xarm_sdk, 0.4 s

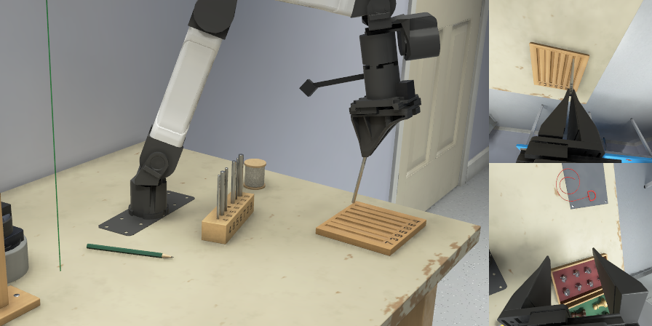R 266 -339 123, 32 27 -91, 95 -9 31, 75. L 378 483 125, 22 -2 -98, 9 100 0, 5. Camera 807 -725 544, -45 83 -34, 87 49 3
right.set_servo_cartesian([266.2, -339.5, 122.6, 161.4, -16.5, 90.1])
right.set_gripper_position(850)
left.set_servo_cartesian([378.4, 483.4, 124.5, -179.9, 12.6, 175.0])
left.set_gripper_position(61)

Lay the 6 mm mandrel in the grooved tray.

left.set_servo_cartesian([382.0, 484.0, 112.3, -180.3, 13.3, 175.0])
left.set_gripper_position(49)
